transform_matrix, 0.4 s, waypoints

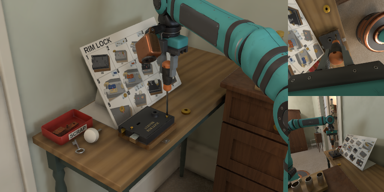R 715 16 224, -1 0 -100, -92 -39 1, 31. Base. Camera -200 497 725, 79 -35 -50, -40 -92 1
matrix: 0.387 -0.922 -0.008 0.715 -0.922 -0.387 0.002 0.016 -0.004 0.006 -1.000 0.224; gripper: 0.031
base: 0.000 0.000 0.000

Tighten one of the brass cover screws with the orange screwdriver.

matrix: -0.593 -0.805 -0.003 0.720 -0.805 0.593 0.005 0.014 -0.002 0.006 -1.000 0.223; gripper: 0.000
